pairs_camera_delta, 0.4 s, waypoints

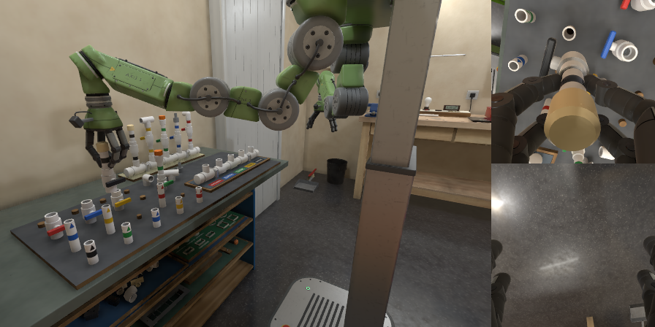R 420 -198 1386, 2 95 32, -74 -20 64, 126, tips 18 -74 147, 18 74 147, -18 74 147, -18 -74 147. L -380 -7 705, 2 95 31, -96 -7 27, 16, tips 19 15 147, 18 -17 146, -18 -7 143, -18 6 143. Base. Camera 417, -2 -95 -31

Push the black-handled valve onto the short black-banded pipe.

R: position x=+0 y=+0 z=+1 rotation rx=-0.2 ry=+0.0 rz=+0.1 middle middle_x=+0 middle_y=+0 middle_z=+0 | L: position x=+0 y=-1 z=+1 rotation rx=-0.2 ry=+0.0 rz=+0.1 grip=-14 thumb thumb_x=+0 thumb_y=-10 thumb_z=-4 index index_x=+0 index_y=+15 index_z=-6 middle middle_x=+0 middle_y=+4 middle_z=-2 ring ring_x=+0 ring_y=-3 ring_z=-1 | base forward=-18 left=+30 turn_left=+0.0
